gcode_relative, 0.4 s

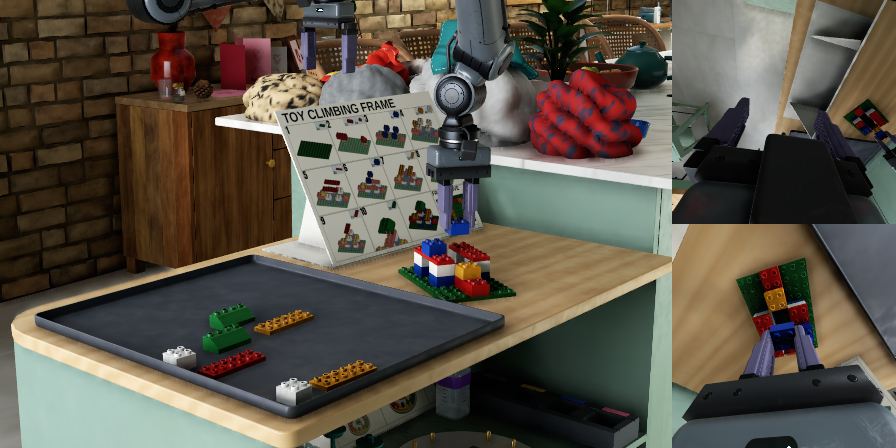R 376 -326 113, 0 0 -100, -84 54 0, 30. L 546 118 326, 0 0 -100, 0 -100 0, 94. Base. Camera -1076 -1389 540, 72 66 -24, 68 -74 0

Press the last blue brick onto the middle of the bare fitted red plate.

T1 G91 G1 X39.3 Y5.5 Z-9.8 A0.2 B0.1 C3.9 S20.5
